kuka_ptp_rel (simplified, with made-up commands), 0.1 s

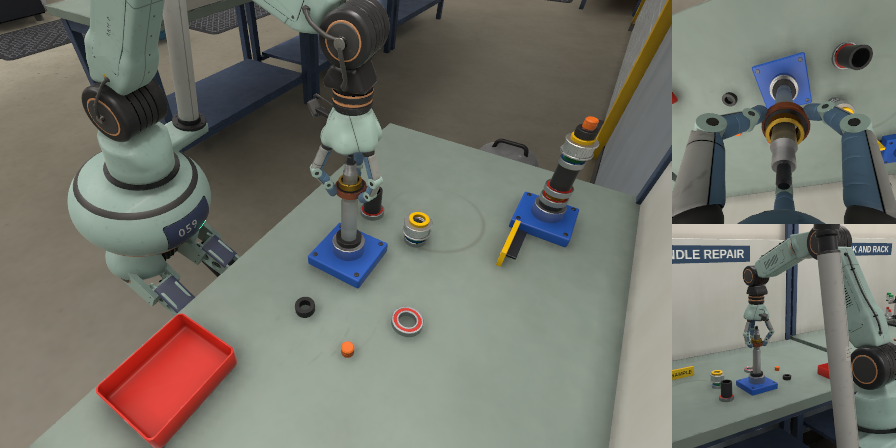R joints -3 13 93 0 64 -38, 473 23 183, -1 0 -100, 76 65 0, 46, tips 0 -29 145, 28 17 146, -27 16 146. Torso joints 162. Base. Camera 708 -458 597, -35 64 -68, 88 48 0

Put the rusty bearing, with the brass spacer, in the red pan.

PTP_REL {A1 -0.06, A2 -0.76, A3 -1.75, A4 -0.02, A5 2.50, A6 -1.55}
GRIP(31.0)
SET_thumb({thumb_x 0.0, thumb_y -1.5, thumb_z 1.5})
SET_index({index_x 1.4, index_y 1.2, index_z 2.0})
SET_middle({middle_x -1.6, middle_y 1.0, middle_z 2.0})
